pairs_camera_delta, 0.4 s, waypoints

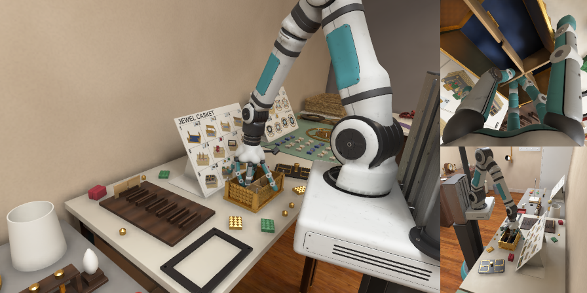R 94 128 987, -8 94 34, -61 22 -76, 4, tips 0 -9 147, 99 -31 141, 7 8 148, -6 8 149, -95 -31 143. Base. Camera 518, 5 -94 -35

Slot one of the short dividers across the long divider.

position x=+0 y=+0 z=+0 rotation rx=+0.1 ry=-0.1 rz=+0.1 grip=+6 thumb thumb_x=+0 thumb_y=-4 thumb_z=-1 index index_x=+2 index_y=-1 index_z=-1 middle middle_x=+2 middle_y=+2 middle_z=-1 ring ring_x=-3 ring_y=+4 ring_z=-2 little little_x=+1 little_y=+0 little_z=+0 | base forward=-1 left=-1 turn_left=+0.0
